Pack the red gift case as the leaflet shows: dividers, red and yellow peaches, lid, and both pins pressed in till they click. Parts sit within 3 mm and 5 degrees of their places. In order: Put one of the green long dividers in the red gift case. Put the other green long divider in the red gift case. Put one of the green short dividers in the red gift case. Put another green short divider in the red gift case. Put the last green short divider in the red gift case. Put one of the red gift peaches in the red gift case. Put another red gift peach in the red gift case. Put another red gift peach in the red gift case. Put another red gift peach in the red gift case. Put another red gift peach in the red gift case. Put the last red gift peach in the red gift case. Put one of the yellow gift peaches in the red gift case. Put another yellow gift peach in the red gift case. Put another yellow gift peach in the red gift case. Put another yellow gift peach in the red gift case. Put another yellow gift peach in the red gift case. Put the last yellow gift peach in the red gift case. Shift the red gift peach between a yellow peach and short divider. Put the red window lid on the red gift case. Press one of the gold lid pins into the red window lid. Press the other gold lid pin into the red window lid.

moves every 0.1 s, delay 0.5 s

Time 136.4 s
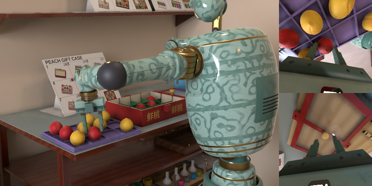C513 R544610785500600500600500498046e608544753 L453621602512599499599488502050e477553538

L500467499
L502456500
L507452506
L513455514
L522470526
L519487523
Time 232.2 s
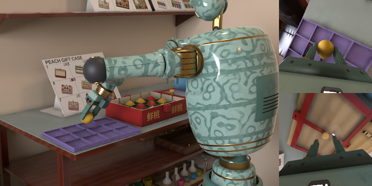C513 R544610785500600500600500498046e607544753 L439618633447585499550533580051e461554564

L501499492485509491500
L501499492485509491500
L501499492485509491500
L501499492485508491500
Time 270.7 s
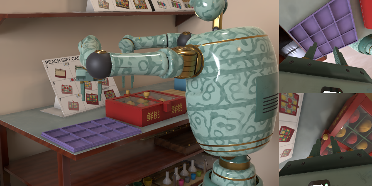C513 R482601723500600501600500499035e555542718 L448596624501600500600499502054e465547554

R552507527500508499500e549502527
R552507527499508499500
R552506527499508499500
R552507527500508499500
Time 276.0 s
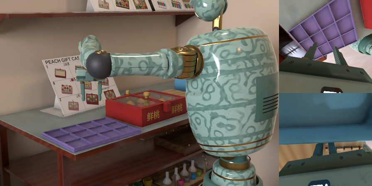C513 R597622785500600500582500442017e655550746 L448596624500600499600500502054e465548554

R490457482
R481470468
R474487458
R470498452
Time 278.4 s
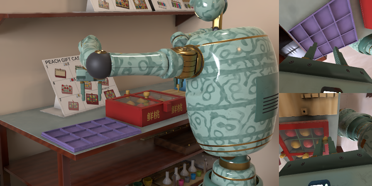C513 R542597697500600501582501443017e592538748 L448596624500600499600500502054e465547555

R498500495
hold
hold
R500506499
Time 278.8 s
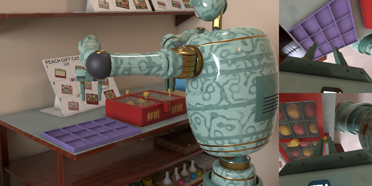C513 R532597681500600502582501443017e572538737 L448596624500600499600500502054e465547555

R499512499
R499513499
R500510500
R501508500
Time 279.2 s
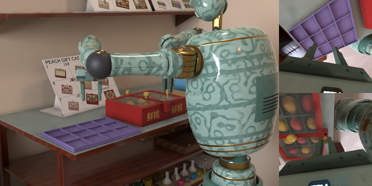C513 R529598676499600501582501443017e570539735 L448596624500600499600500502054e465547554

R501507500
R500507500
R500508499
R500509499
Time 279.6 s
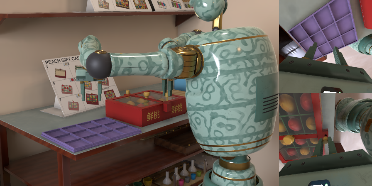C513 R528602676500600501582501443017e569541735 L448596624501600499600499502054e465547554

R500509500
R500509500
R500509500
R500509500
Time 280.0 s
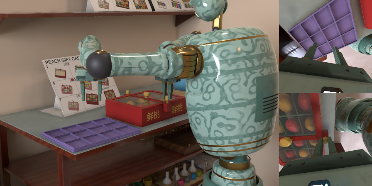C513 R528605676500600501582501443017e569543735 L448596624500600500600500502054e465547554

R500508500
hold
hold
R500501500
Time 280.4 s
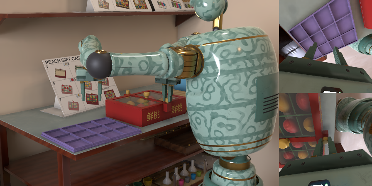C513 R529608676500600501582501443017e568545735 L448595624500600500600500502054e465547554

R500498500
hold
hold
R500498499500500500515
hold
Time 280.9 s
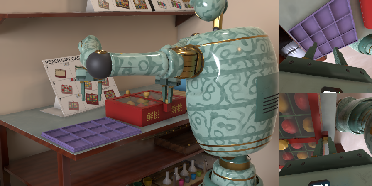C513 R529609676499600501582501443017e568546735 L448596624500600500600500502054e465547554

hold
hold
R500498500
R500493500
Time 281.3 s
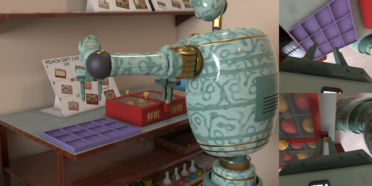C513 R529609676500600500582501443017e568546735 L448596624500600500600500502054e465547554

R501485500
R501471500
R501459500
R501452500
R501454500
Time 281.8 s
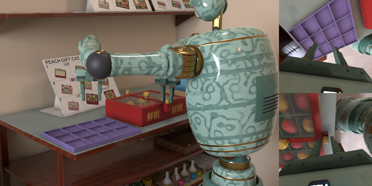C513 R529609676500600500582500443032e568546735 L448596624500600500600500502054e465547554

R500464500
R500477500
R500489500
hold
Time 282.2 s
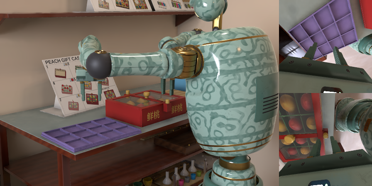C513 R529598676499600500582501443032e569538735 L448596624501600499600500502054e465547554

hold
hold
hold
hold
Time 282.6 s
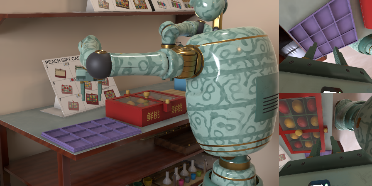C513 R529582676499600500582501443032e571529734 L448596624500600500600500502054e465547554

R501500500
hold
R501500500
hold
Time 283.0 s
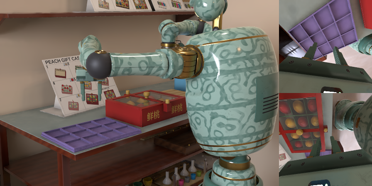C513 R529582676500600500582500443032e571528733 L448596624501600499600500502054e465547554

hold
hold
hold
hold
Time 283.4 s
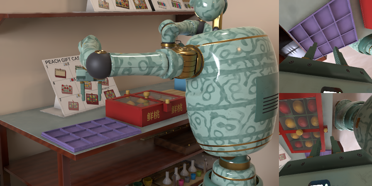C513 R529582676500600500582500443032e572528734 L448596624500600500600500502054e465547554

done
